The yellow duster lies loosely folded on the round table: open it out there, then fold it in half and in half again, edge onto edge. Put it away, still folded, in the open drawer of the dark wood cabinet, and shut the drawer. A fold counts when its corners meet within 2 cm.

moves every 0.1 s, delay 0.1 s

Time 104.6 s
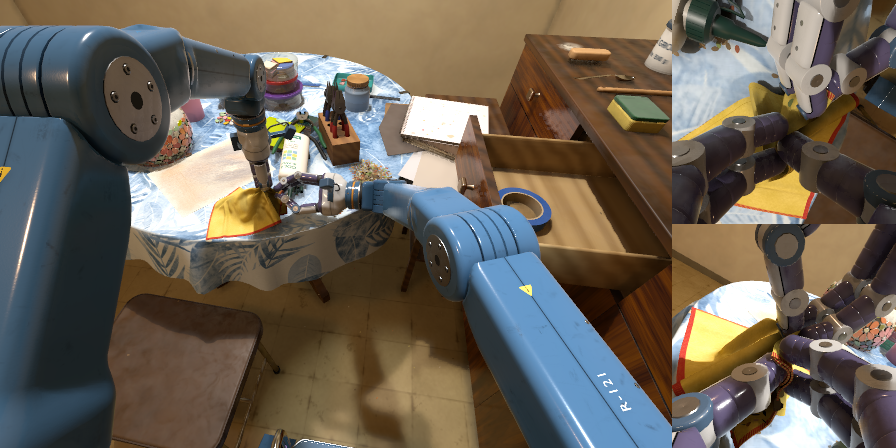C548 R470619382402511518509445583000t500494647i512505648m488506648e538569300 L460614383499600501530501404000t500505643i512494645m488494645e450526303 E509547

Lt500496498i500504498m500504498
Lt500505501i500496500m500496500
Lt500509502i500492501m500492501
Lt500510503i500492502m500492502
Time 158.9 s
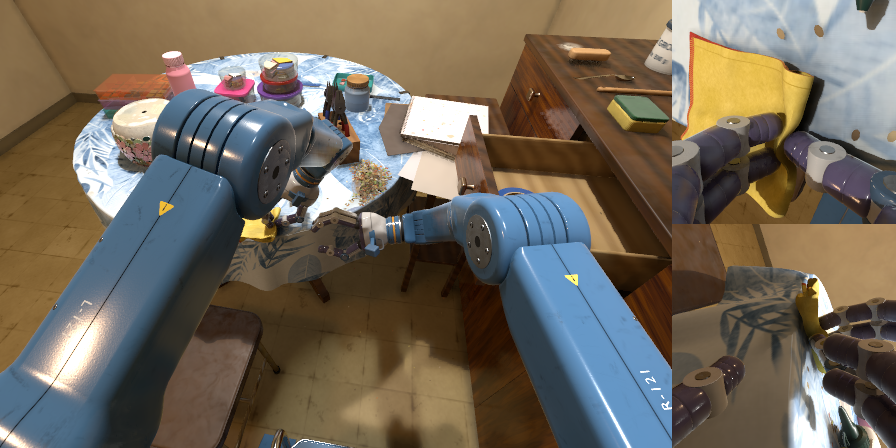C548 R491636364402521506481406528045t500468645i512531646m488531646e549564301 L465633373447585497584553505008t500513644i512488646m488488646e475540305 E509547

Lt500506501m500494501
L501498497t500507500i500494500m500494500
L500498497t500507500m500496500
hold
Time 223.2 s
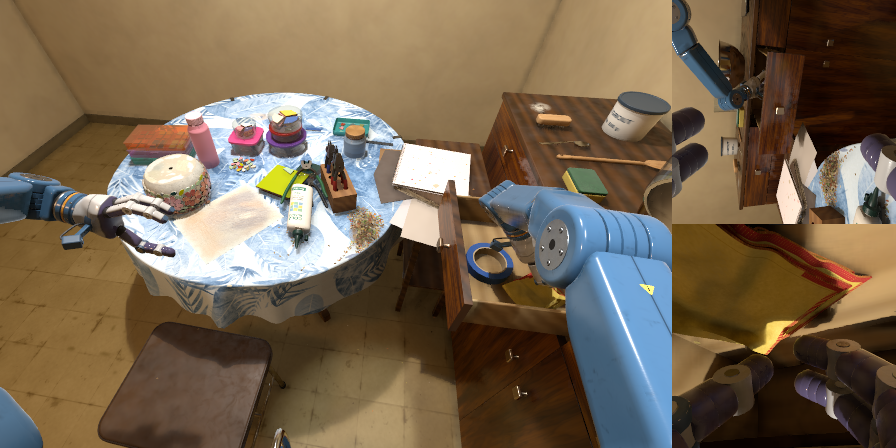C548 R623656351562571468548498588012t500485646i512514647m488514647e572569299 L419612346595527485472596497091t500555646i512446647m488446647e383551285 E509547

hold
R500505487498494501500
R502506489499487502500
R503505491500484502500
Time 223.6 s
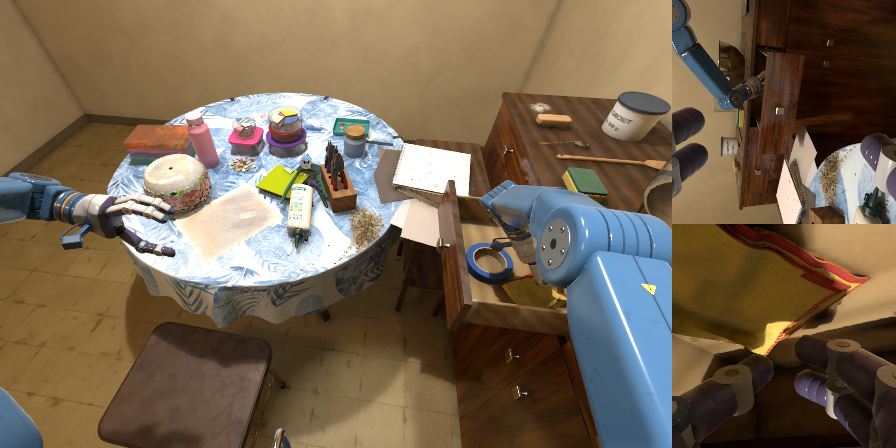C548 R624657351564572472542498591012t500485646i512514647m488514647e572565298 L419612346595527485472596496091t500555646i512446647m488446647e383551285 E509547

R503504493500484502500
R504504494500485502500
R504504496500486502500
R502504496500492502500
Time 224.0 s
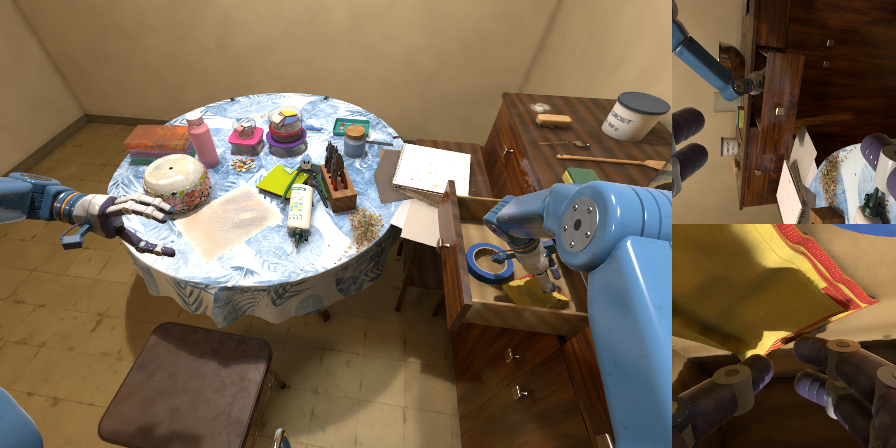C548 R625660350566574486520500598012t500485646i512514647m488514647e574557297 L419612346595527485472596497091t500555646i512446647m488446647e383551285 E509547

R501504496
R501504496
R500503497
R500501497
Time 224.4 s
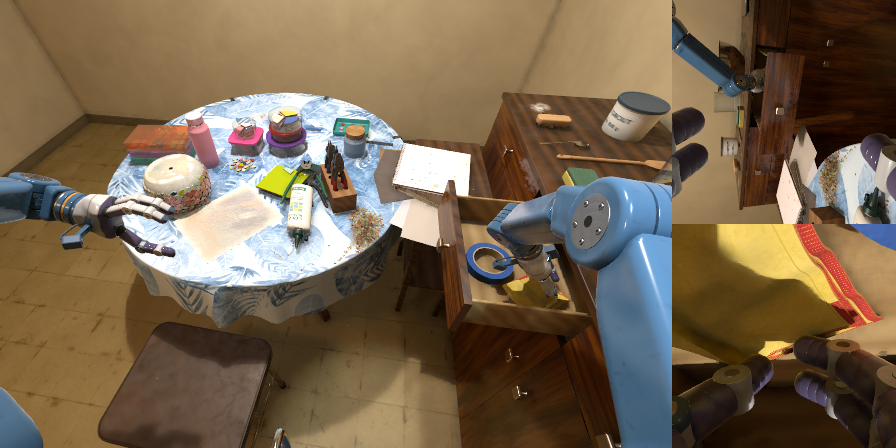C548 R626662349565575489516500599012t500485646i512514647m488514647e575558297 L419612346595527485472596497091t500555646i512446647m488446647e383551285 E509547

R500499497
R501498498
R502498500
R502498501
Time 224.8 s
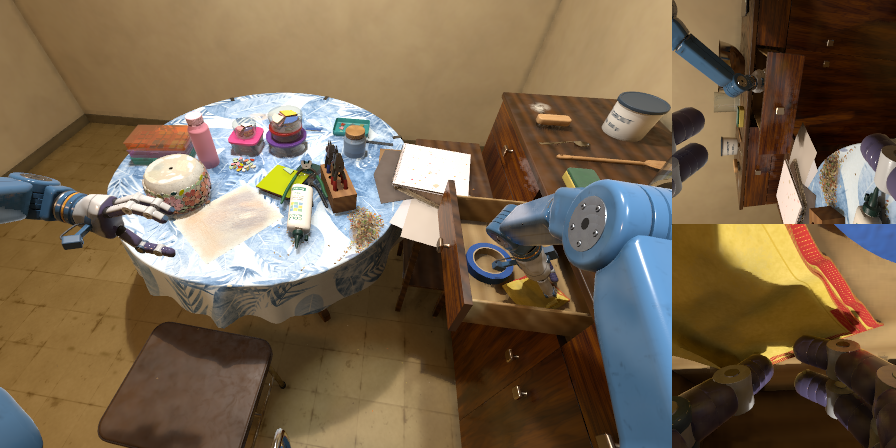C548 R626662350565575489516500599012t500485646i512514647m488514647e575559297 L419612346595527485472596497091t500555646i512446647m488446647e383551285 E509547

R502498502
R502498501
R502498501
hold
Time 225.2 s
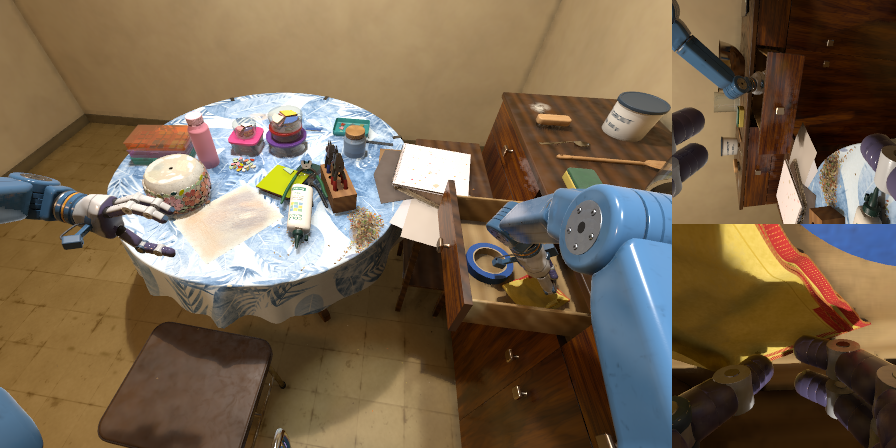C548 R627662352565575489516500599012t500485646i512514647m488514647e575561297 L419612346595527485472596497091t500555646i512446647m488446647e383551285 E509547

hold
hold
R498495493
R496493489
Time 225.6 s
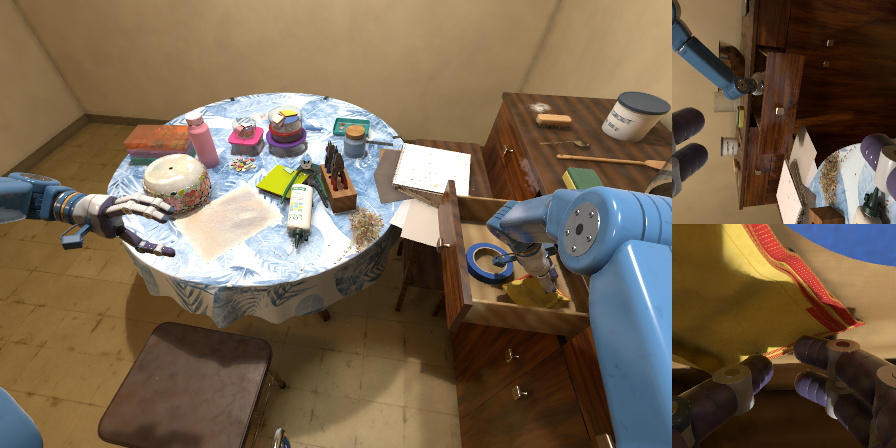C548 R627663352565575489516500599012t500485646i512514647m488514647e575560297 L419612346595527485472596497091t500555646i512446647m488446647e383551285 E509547

R496495488
R497499489
R499503492
R500504495
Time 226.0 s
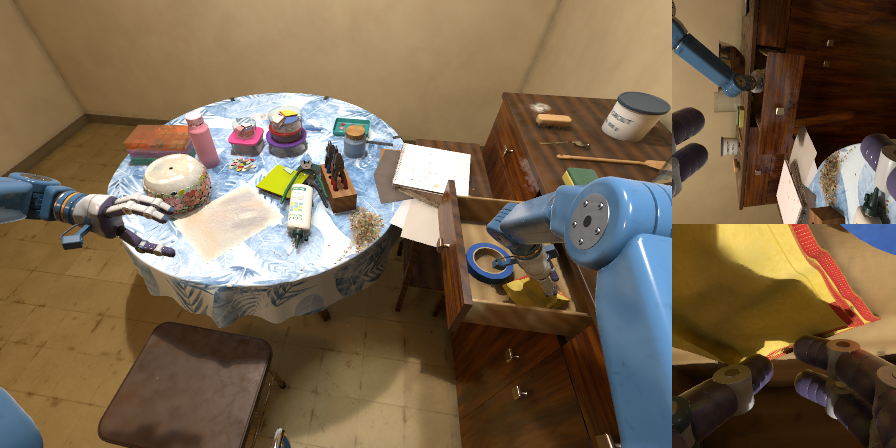C548 R625662349565575489516500599012t500485646i512514647m488514647e575558297 L419612346595527485472596497091t500555646i512446647m488446647e383551286 E509547

hold
hold
R501498498
R502498500
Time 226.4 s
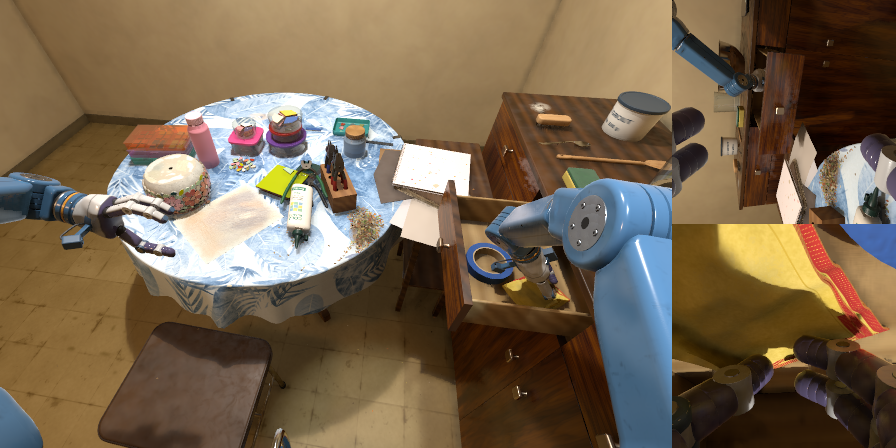C548 R625663349565575489516500599012t500485646i512514647m488514647e575559297 L419612346595527485472596497091t500555646i512446647m488446647e383551285 E509547

R502498501
R502498502
R502499502
R502498501
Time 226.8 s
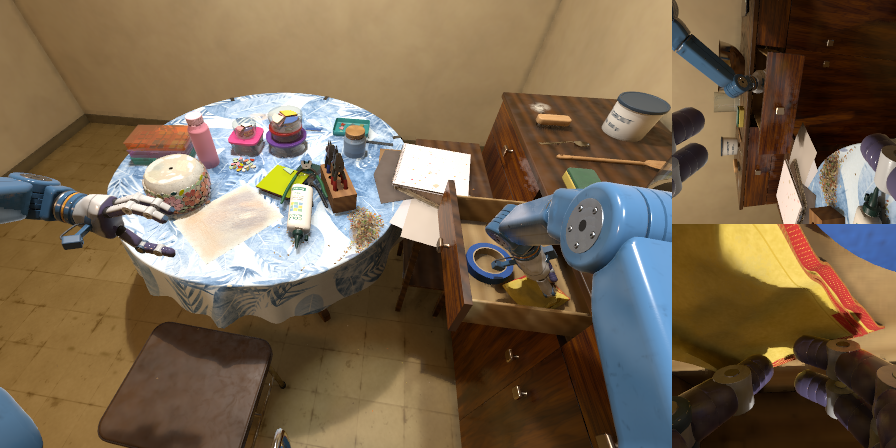C548 R626663351565575489516500599012t500485646i512514647m488514647e575560297 L419612346595527485472596497091t500555646i512446647m488446647e383551285 E509547

hold
R501498497
hold
hold
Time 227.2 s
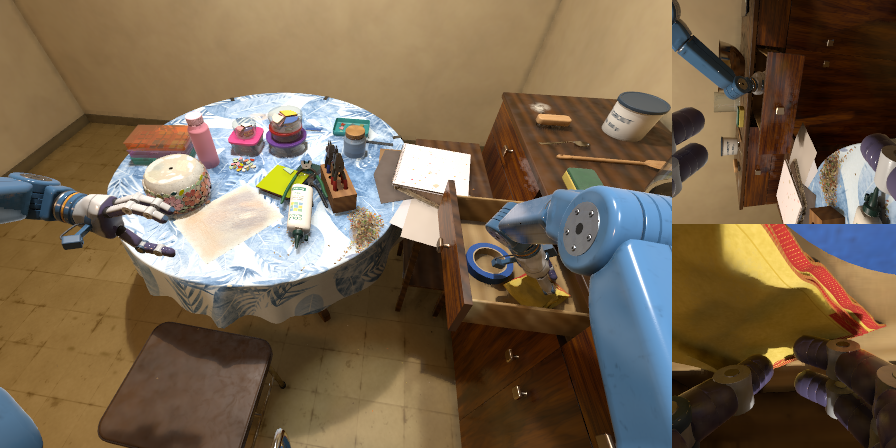C548 R626663352565575489516500599011t500485646i512514647m488514647e575561297 L419612346595527485472596497091t500555646i512446647m488446647e383551285 E509547

R497491496
R494485494501501500500t500499500i500501500m500501500
R492486493504505502500
R492490492507511504500t500498500i500502500m500502500
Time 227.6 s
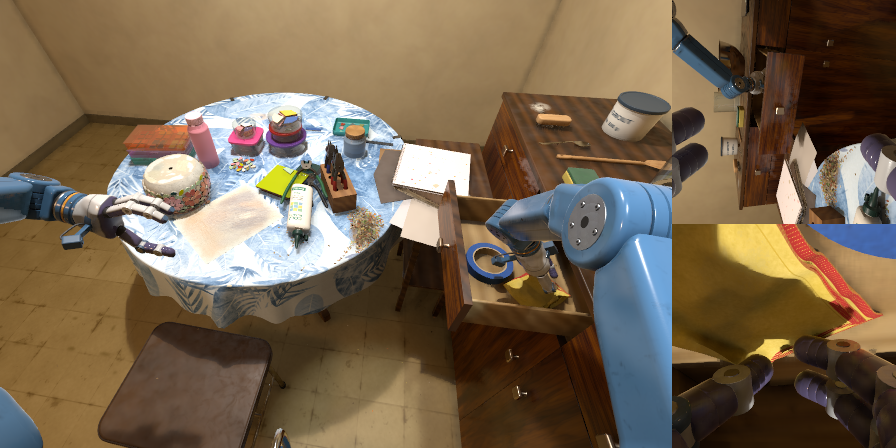C548 R624659351564576489519498598013t500484646i512514647m488514647e574556296 L419612346595527485472596497091t500555646i512446647m488446647e383551285 E509547

R492494492509514505500
R492496492509515505500t500498500i500502500m500502500
R492496491509515505500i500502500m500502500
R491496490509514505500t500498500i500503500m500503500
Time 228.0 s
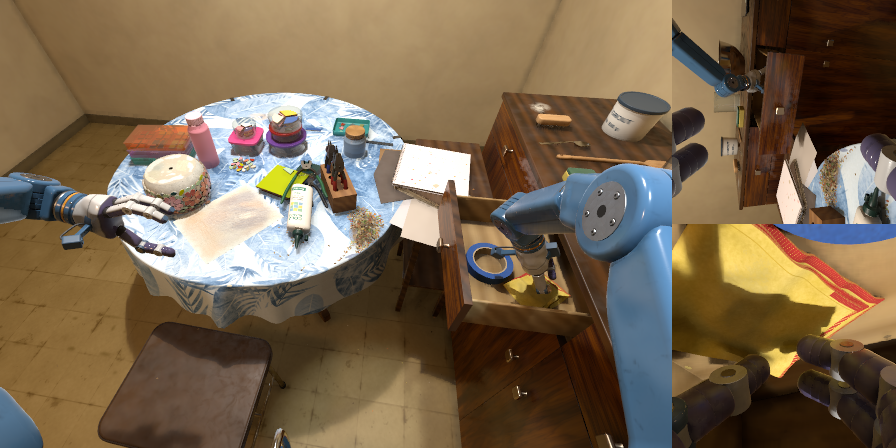C548 R620658348556582487539488591016t500482646i512516647m488516647e575552295 L419612346595527485472596497091t500555646i512446647m488446647e383551285 E509547

R491496490510514506500i500502500m500502500
R492496491509514506500t500498500i500502500m500502500
R492496491509514505500
R491496491509515505500t500498500i500502500m500502500
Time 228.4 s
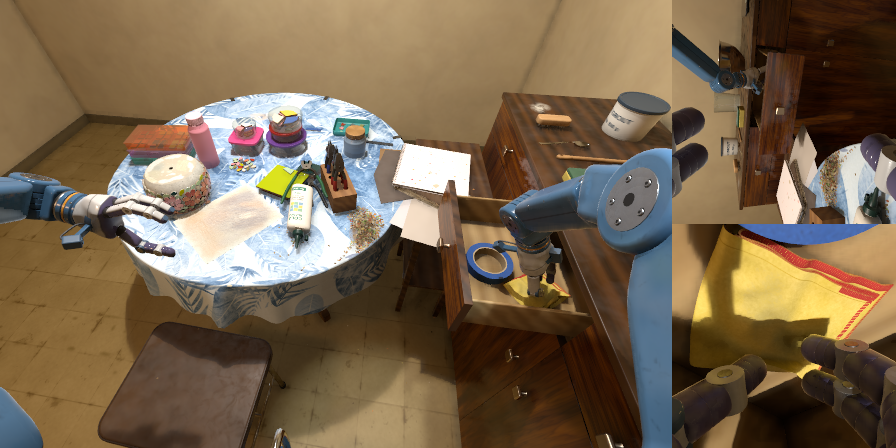C548 R616657346546588488558480579021t500480646i512518647m488518647e577546293 L419612346595527485472596497091t500555646i512446647m488446647e383551285 E509547

R491496492509515506500
R491496491509514506500t500498500i500502500m500502500
R492496491509514505500
R493496491509513505500
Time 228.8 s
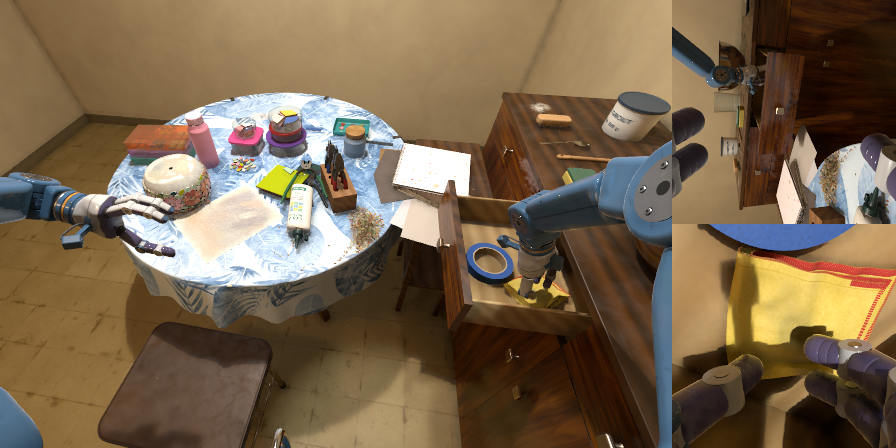C548 R612656343537593492574476562024t500479646i512520647m488520647e579541290 L419612346595527485472596497091t500555646i512446647m488446647e383551285 E509547

R495497493505509503500i500501500m500501500
R499498495502504501500
R500499497
hold
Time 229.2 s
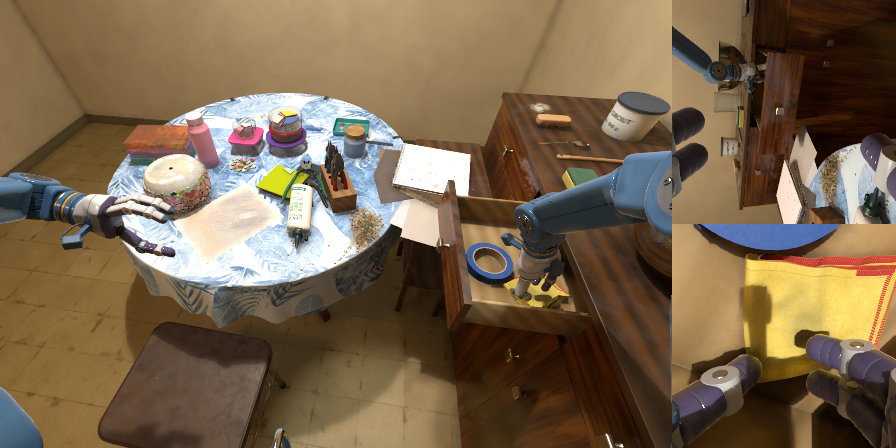C548 R610656342533594494580476555026t500478646i512521647m488521647e580539289 L419612346595527485472596497091t500555646i512446647m488446647e383551285 E509547

R500500496
R499506491499500501500
R498513486498500503500
R499515487498500503500
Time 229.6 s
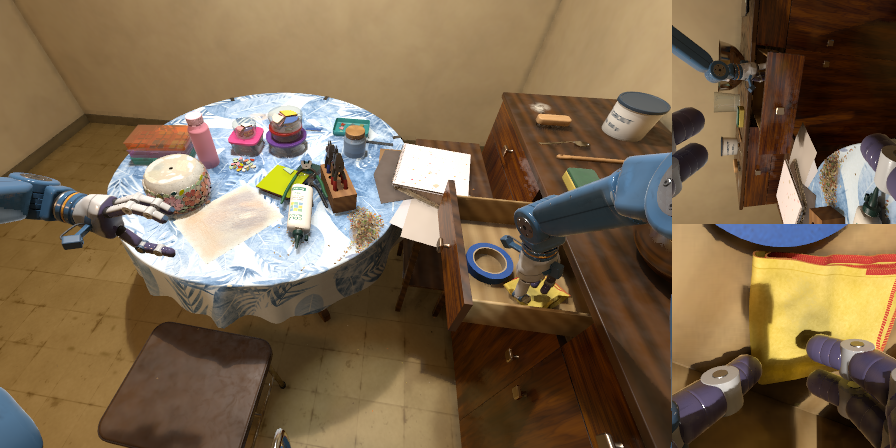C548 R610659340531595492580478556026t500478646i512521647m488521647e581540289 L420612346595527485472596497091t500555646i512446647m488446647e383551285 E509547

R500513492499500502500
R503508496
R505504499
R506500500
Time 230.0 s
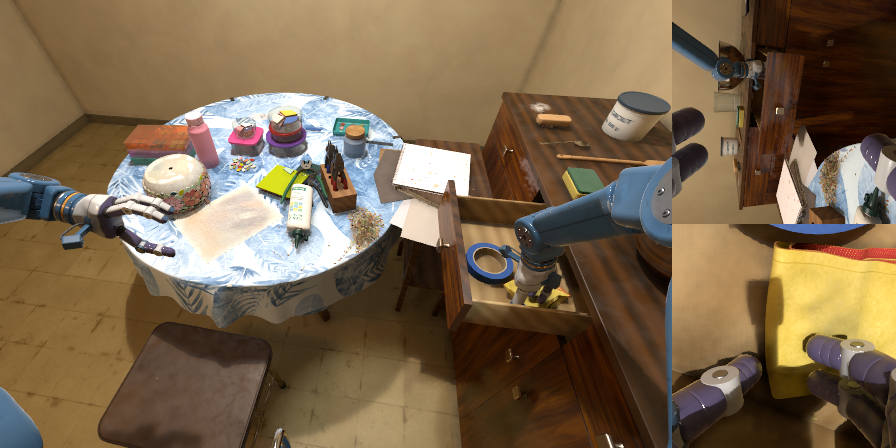C548 R610663339529595491581481556026t500478646i512521647m488521647e582543290 L419612346595527485472596497091t500555646i512446647m488446647e383551285 E509547

R506499500
R507499501
R507499501
R507498501
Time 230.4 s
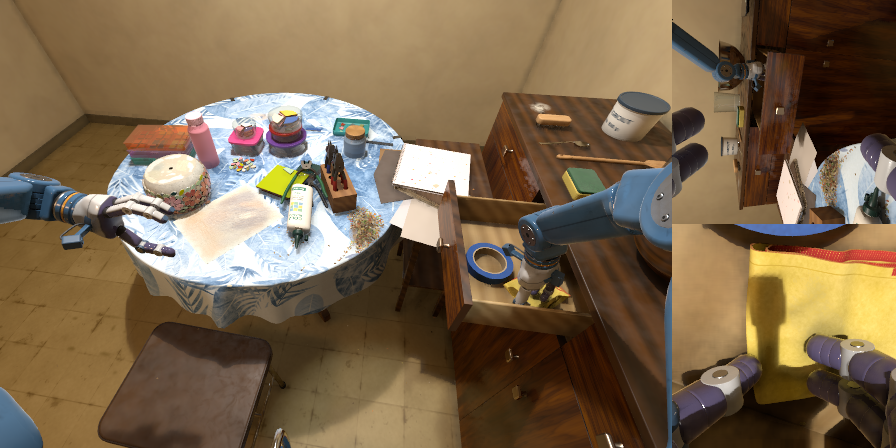C548 R613663341529595491581481556026t500478646i512521647m488521647e583545290 L419612346595527485472596497091t500555646i512446647m488446647e383551285 E509547

R506498500
R504498499
hold
hold
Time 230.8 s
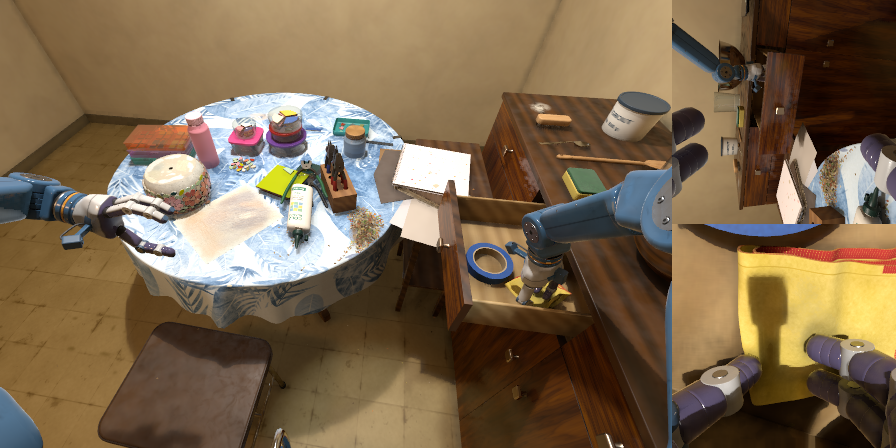C548 R614663341529595491581481556026t500478646i512521647m488521647e584545290 L419612346595527485472596497091t500555646i512446647m488446647e383551285 E509547

R500491498
R501484500499499498500t500501500i500499500m500499500
R502485502495494496500
R504491503491490494500
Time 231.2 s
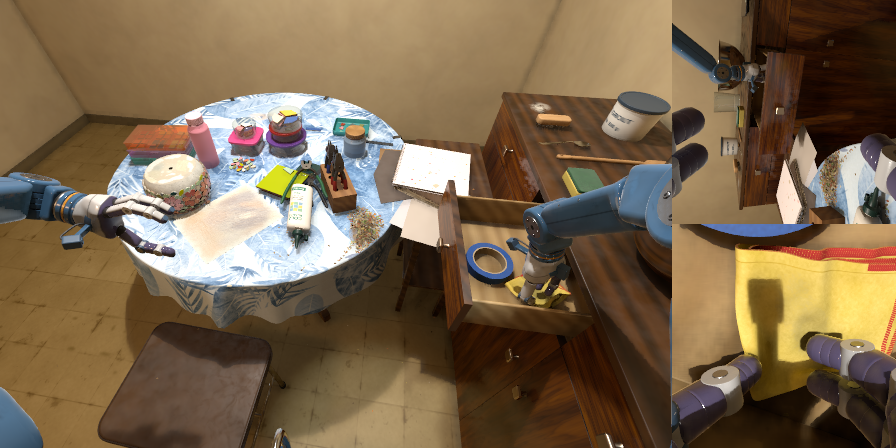C548 R615659343531594490578480559025t500479646i512521647m488521647e583544290 L419612346595527485472596497091t500555646i512446647m488446647e383551286 E509547

R506495505489488492500t500504499i500497499m500497499
R507496506489487491500t500502500i500497500m500497500
R508496506489486491500t500505499i500496499m500497499
R508496506489486492500t500502500i500498500m500498500
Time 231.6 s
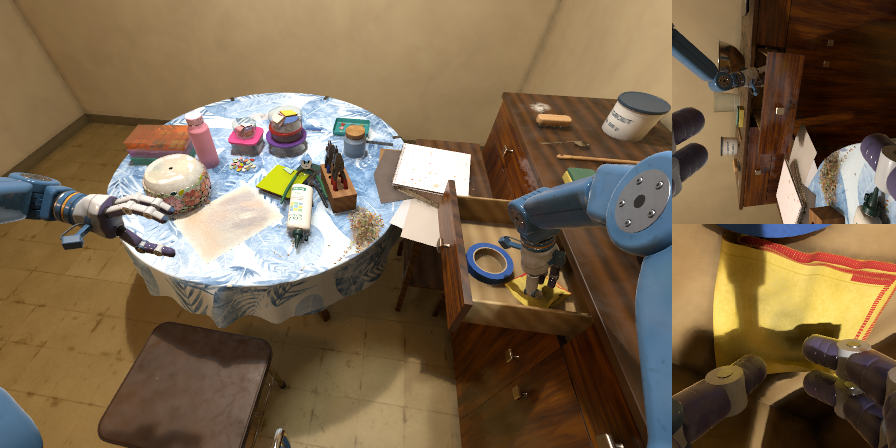C548 R618658346544588482563484576019t500482645i512518646m488518646e577549293 L419612346595528485472596496091t500555646i512446647m488446647e383551285 E509547

R508496506489487492500t500504499i500497499m500497499
R507497506489487492500t500501501i500498501m500498501
R507497505489487492500t500503499i500498500m500498500
R507497504489486492500t500501501i500498501m500498501
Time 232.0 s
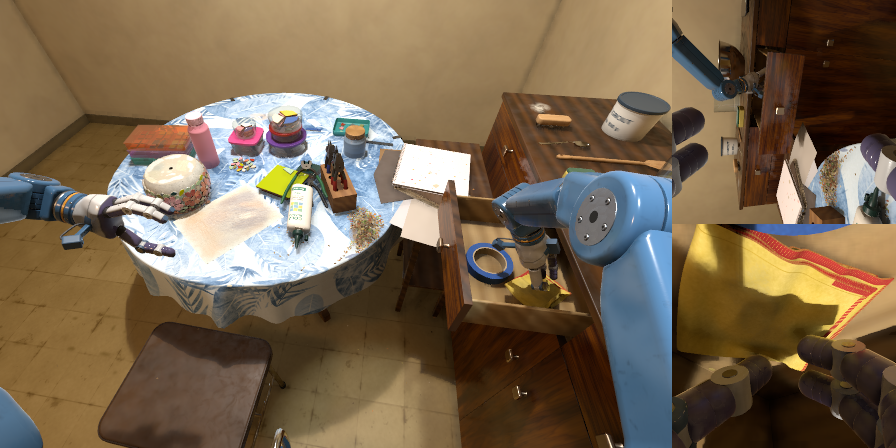C548 R621657349557579478546492588014t500484645i512516647m488516646e574557297 L419612346595528485472596497091t500555646i512446647m488446647e383551285 E509547

R507497503489486491500t500504499i500497499m500497499
R507498501490487492500t500499500i500500501m500501500
R504498498493492495500t500499500i500499500m500499500
R501499496
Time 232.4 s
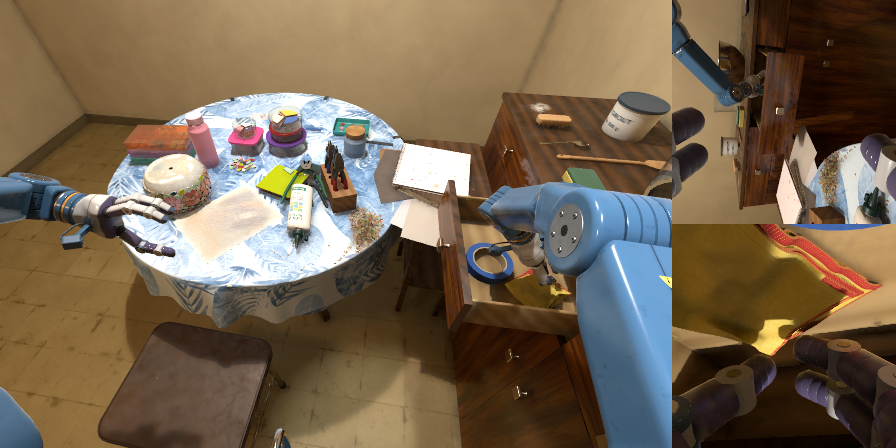C548 R624656352568570479530500596012t500485645i512514647m488515646e571563298 L419612346595527485472596497091t500555646i512446647m488446647e383551285 E509547

hold
hold
R489487494
R479474495500500500500
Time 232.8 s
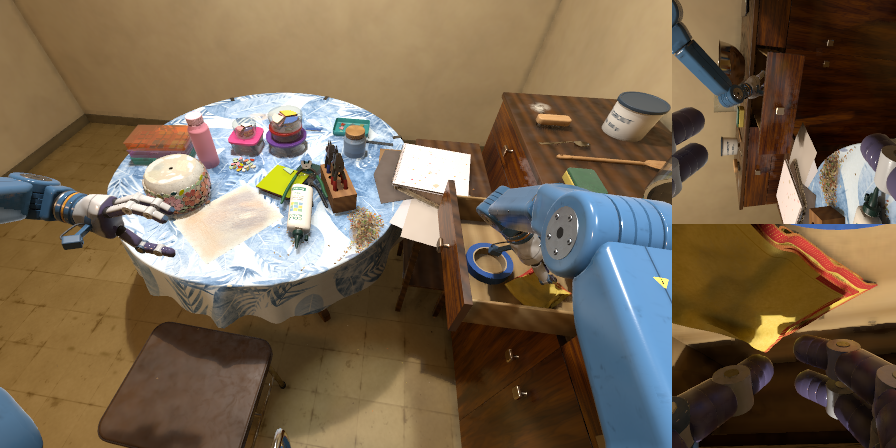C548 R623654353568570479529500596012t500485645i512514647m488514646e570562298 L419612346595528485472596497091t500555646i512446647m488446647e383551285 E509547

R473468495
R472469493500500501500
R470466493501501505500
R468462494502503509500
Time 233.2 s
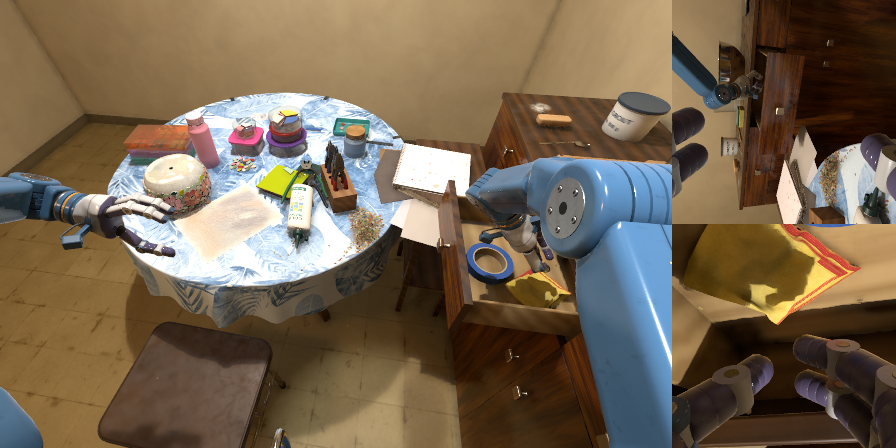C548 R611641353567572480529499596012t500485645i512514647m488514646e564548296 L420612346595527485472596497091t500555646i512446647m488446647e383551285 E509547

R464462496503504511500
R460466498504504511500
R455474501503503510500
R450484503502503509500
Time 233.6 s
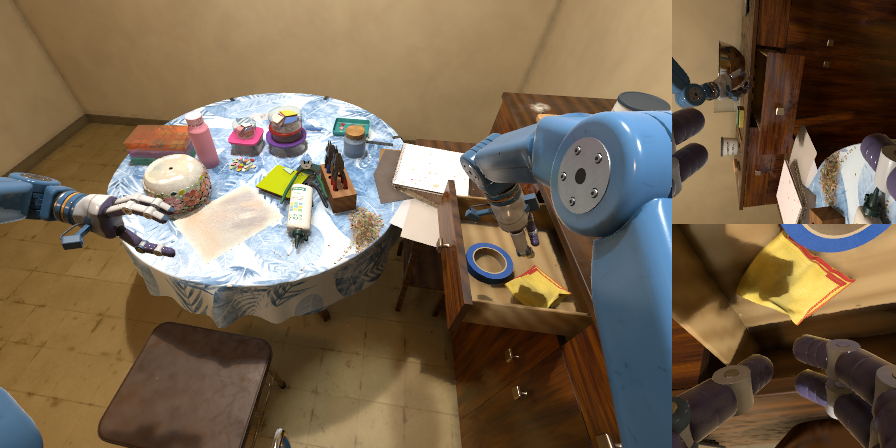C548 R595627353555582481534499594012t500485645i512514647m488514646e556535291 L419612346595527485472596497091t500555646i512446647m488446647e383551286 E509547

R448493505502503508500
R448498505503503507500
R447500504503503507500
R447502504502502508500
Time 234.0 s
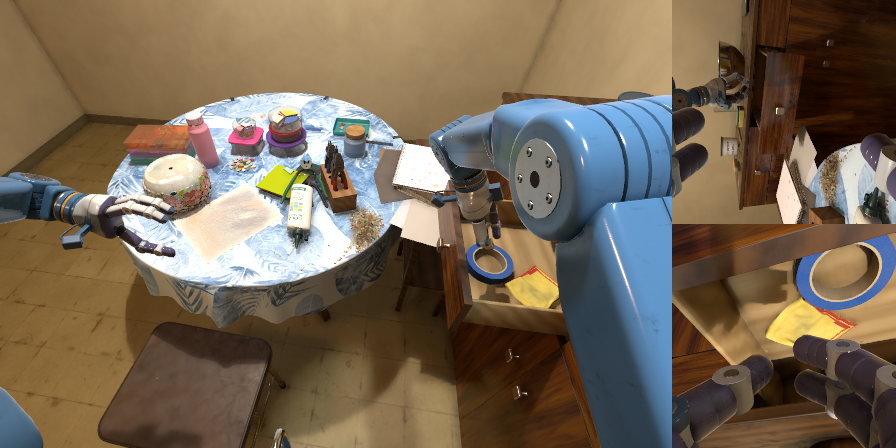C548 R573626355546587482538499593012t500485645i512514647m488514646e544534290 L419612346595528485472596497091t500555646i512446647m488446647e383551285 E509547

R452511503502502507500
R460521502502502506500
R474532501
R488538499501500503500
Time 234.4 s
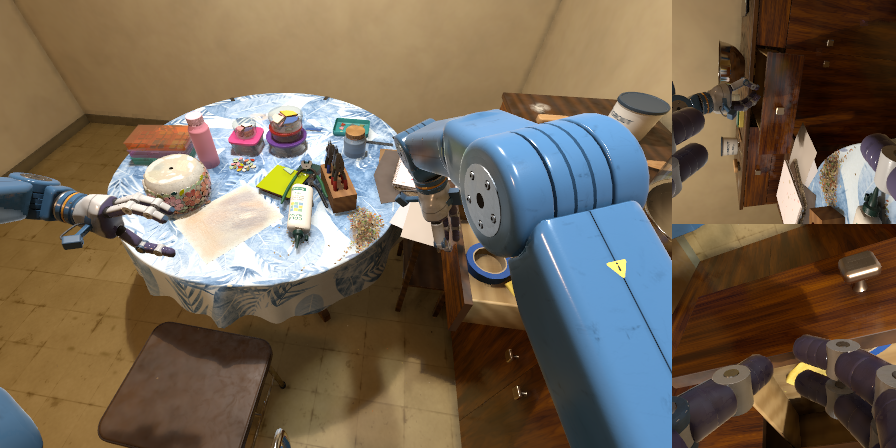C548 R557634358539590483540500591012t500485645i512514647m488514646e538541292 L420612346595527485472596497091t500555646i512446647m488446647e383551285 E509547

R497541497
R500538497
R500523496
hold
